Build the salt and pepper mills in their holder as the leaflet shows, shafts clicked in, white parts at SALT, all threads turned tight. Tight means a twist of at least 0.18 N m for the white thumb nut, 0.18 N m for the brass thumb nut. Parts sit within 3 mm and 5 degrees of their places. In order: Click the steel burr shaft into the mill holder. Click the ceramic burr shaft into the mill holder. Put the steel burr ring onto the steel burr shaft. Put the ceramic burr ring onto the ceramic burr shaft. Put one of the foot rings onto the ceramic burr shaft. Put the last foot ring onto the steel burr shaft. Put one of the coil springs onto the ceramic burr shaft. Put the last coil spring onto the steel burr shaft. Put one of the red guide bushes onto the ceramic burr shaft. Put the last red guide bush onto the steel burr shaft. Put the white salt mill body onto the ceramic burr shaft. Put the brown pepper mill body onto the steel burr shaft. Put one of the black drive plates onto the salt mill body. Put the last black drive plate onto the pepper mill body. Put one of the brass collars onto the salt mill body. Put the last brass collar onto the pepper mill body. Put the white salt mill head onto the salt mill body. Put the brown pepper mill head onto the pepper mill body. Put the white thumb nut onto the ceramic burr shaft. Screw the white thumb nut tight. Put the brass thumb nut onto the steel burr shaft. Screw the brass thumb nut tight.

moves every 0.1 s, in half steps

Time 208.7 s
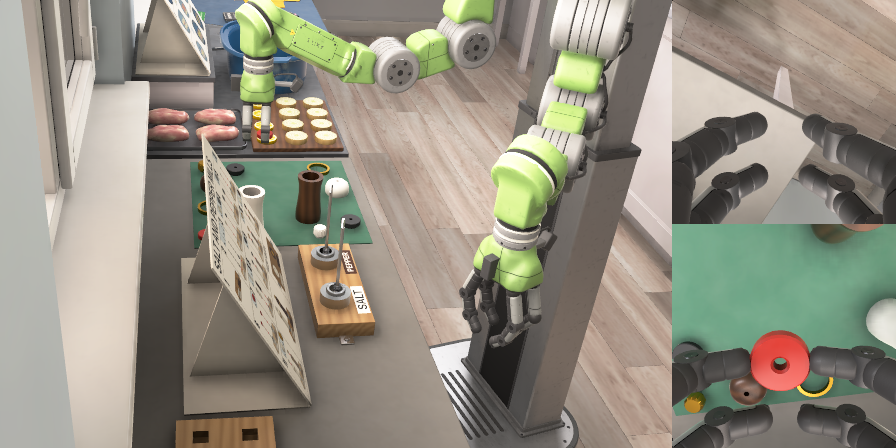C531 R473684637500600500504500400029t518476631i518521631m482515629r482485629e542645659 L572677481500600500560500420021t518518647i518482647m482482646r482518647e600640548

R478588543500514500500t500505498i500493497m500498499r500502499
R485578529499510502500i500492497m500497499
R491566518501506503500t500506498i500491496m500497499r500503498
R495570513501504503500i500490496m500497499r500503499
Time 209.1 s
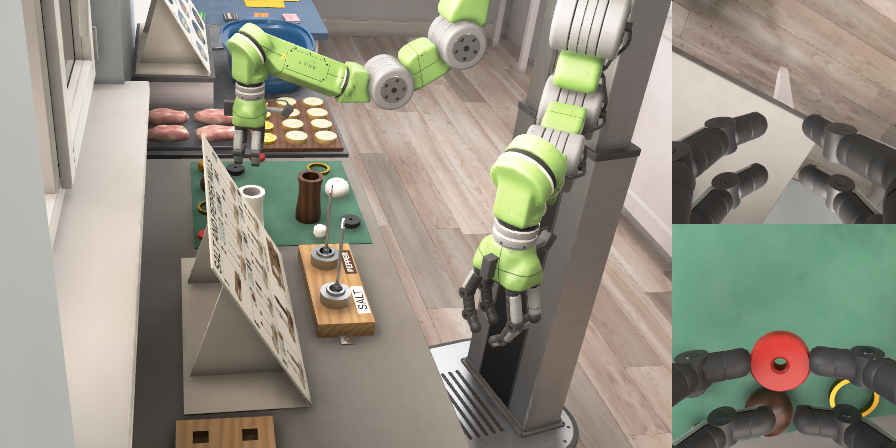C531 R469700642501600501497501400029t518476631i518521631m482512628r482487628e541656662 L572677481500600500560500420021t518518647i518482647m482482646r482518647e600640548

R495580513499504502500
R496582511r500501500
R497576508499502502500t500505498i500492497m500501500r500499500
R501558504i500493498m500502501r500498501
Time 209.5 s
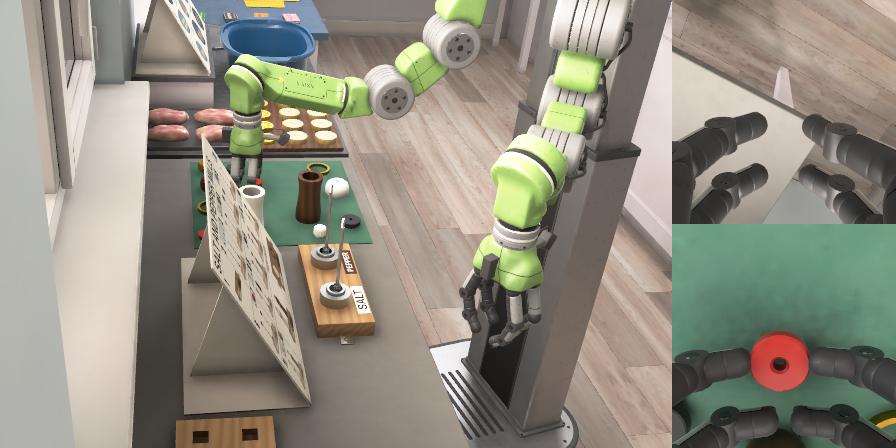C531 R468717644501600500495500400029t518476631i518520631m482511627r482488628e542662663 L572677481501600500560500420021t518518647i518482647m482482646r482518647e600640548

R502538501t500504498i500495498m500503501r500497501
R502518501t500503498m500503501r500497501
Rt500503499i500495498m500503501r500497501
hold
